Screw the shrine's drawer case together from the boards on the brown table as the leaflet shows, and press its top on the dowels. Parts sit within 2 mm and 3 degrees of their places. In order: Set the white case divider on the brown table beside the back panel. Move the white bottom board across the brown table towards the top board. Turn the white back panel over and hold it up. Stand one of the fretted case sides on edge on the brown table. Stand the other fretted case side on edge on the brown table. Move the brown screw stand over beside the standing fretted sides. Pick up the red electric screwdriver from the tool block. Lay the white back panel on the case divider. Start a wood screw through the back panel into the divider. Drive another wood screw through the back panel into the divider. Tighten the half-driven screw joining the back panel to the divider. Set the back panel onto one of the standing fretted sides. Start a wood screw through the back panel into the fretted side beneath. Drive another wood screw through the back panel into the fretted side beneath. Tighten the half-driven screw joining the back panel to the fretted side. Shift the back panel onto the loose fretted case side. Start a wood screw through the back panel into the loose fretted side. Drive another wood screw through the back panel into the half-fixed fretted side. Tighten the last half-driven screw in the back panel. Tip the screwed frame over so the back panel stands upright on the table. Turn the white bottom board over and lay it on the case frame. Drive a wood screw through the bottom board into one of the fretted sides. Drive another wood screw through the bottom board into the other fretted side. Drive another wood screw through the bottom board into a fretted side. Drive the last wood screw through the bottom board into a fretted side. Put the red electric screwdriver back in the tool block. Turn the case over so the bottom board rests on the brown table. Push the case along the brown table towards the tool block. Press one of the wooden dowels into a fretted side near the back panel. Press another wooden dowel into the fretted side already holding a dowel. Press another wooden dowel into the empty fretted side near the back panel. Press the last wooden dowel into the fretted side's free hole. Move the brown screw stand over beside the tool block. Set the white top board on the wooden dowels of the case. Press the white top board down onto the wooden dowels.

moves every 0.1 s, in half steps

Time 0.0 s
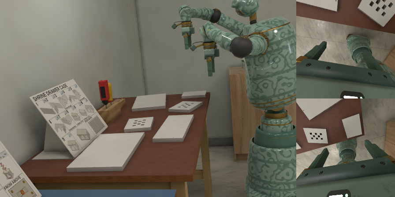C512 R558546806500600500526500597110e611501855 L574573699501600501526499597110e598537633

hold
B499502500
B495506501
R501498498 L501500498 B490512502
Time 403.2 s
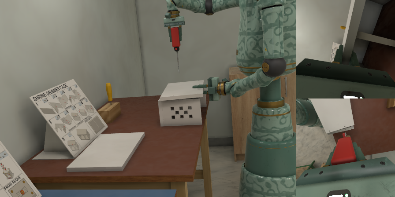C512 R536529748500600500402500520042e593487791 L548590689409503541503600500017e623557606

L498494512503502505500
L497494516502506507500
L497496519500508506500
L496496517502506504500
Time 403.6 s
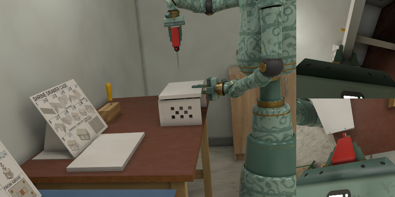C512 R536529748500600500402500520042e593487791 L548591692411502545502600499017e621557607

L497494513
L499494507505502504500
hold
hold
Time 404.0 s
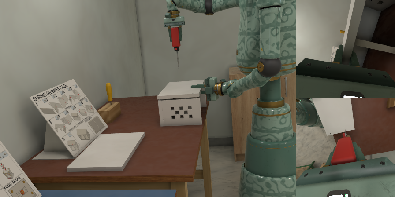C512 R536529748500600500402500520042e593487791 L547591694412502547502600500017e619557608

L503496497
L504498498
hold
hold
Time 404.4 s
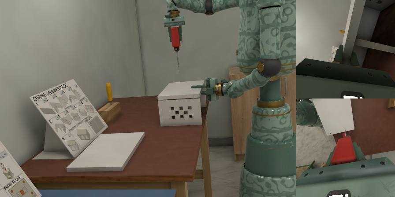C512 R536529748500600500402500520042e593487791 L547591694411502546502600500017e619557608

hold
L500494500505502504500
L499494504503504505500
L498494506503504505500
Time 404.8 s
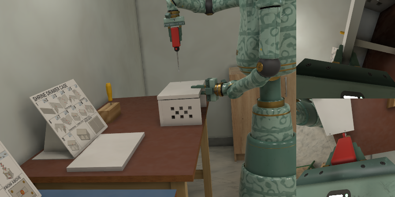C512 R536529748500600500402500520042e593487791 L547591695412501548501600500017e618557608

L496496507502504504500
L498496509502506504500
L499496507503506505500
L499496504
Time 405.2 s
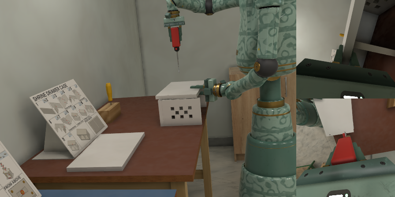C512 R536529748500600500402500520042e593487791 L546592697414500552501600500017e616556608

L500498500
hold
hold
L503496500503500503500
L501498498502500501500
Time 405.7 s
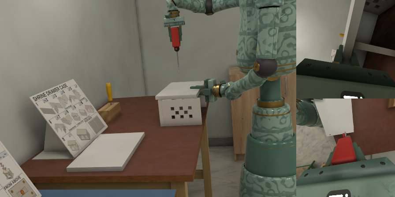C512 R536529748500600500402500520042e593487791 L546592697414501552501600500017e615556609

L501502498500500500500
L501504498500500500500
L501506498498500499500
hold
hold
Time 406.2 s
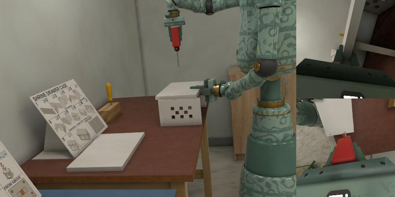C512 R536529748500600500402500520042e593487791 L546592697415501552501600500017e615556609

hold
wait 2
L500504500
L501500498500500500500
L500494500500500503500
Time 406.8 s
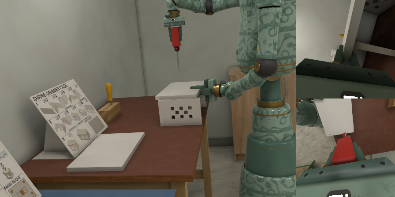C512 R536529748500600500402500520042e593487791 L546592697415501552501600500017e615556608

L500490500502498504500
L500486500
L501484498505500504500
hold
